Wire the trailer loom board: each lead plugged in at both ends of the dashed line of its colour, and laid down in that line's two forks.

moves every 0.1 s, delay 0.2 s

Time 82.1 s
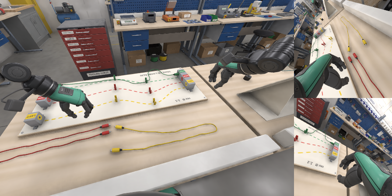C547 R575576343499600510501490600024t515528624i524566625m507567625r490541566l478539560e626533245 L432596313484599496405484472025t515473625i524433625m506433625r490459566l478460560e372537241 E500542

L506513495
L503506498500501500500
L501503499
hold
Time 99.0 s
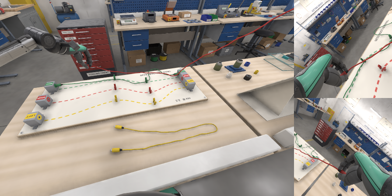C547 R623507354488597523460474588008t515533624i524554625m506557626r490543556l478542551e616523268 L419575382500598517477517404008t516466625i524443625m506442625r490458556l478458551e385541271 E500542

hold
L500499500
hold
Lt500477491
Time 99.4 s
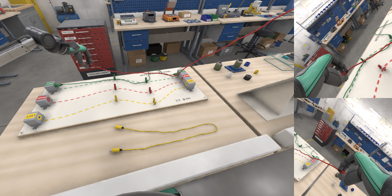C547 R623507354488597523460474588008t515533624i524554625m506557626r490543556l478542551e616523268 L419575382500598517477517404008t516466625i524443625m506442625r490458556l478458551e385541271 E500542

hold
hold
hold
hold
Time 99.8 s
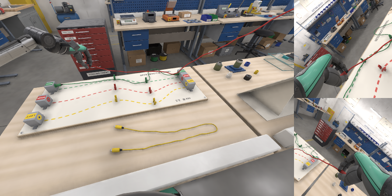C547 R623507354488597523460474588008t515533624i524554625m506557626r490543556l478542551e616523268 L419575382500598517477517404008t515466625i524444625m506442625r490458556l478458551e385541271 E500542

hold
hold
hold
hold
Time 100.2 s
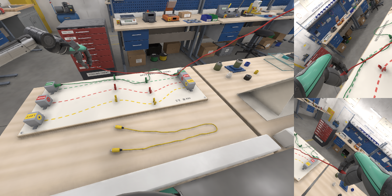C547 R623507354488597523460474588008t515533624i524554625m506557626r490543556l478542551e616523268 L419575382500598517477517404008t515466625i524444625m506442625r490458556l478458551e385541271 E500542

hold
hold
hold
hold
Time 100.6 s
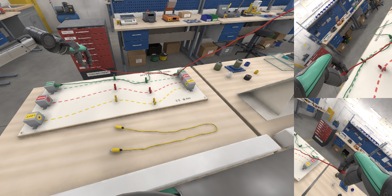C547 R623507354488597523460474588008t515533624i524554625m506557626r490543556l478542551e616523268 L419575382500598517477517404008t515466625i524444625m506442625r490458556l478458551e385541271 E500542

hold
hold
R500505500499500499500 L499505500
R500512501498500498500 L498511499500501501500
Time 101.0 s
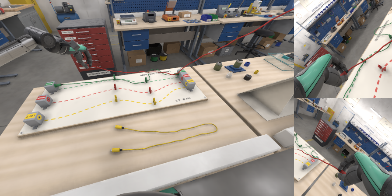C547 R623507354488597523460474588008t515533624i524554625m506557626r490543556l478542551e616523268 L419575382500598517477517404008t515466625i524444625m506442625r490458556l478458551e385541271 E500542

R499523503496500497500 L497521499500502501500
R499529504495499497500 L497528499501503501500
R499533503496499498500 L498532499
R498532502498500499500 L498532499
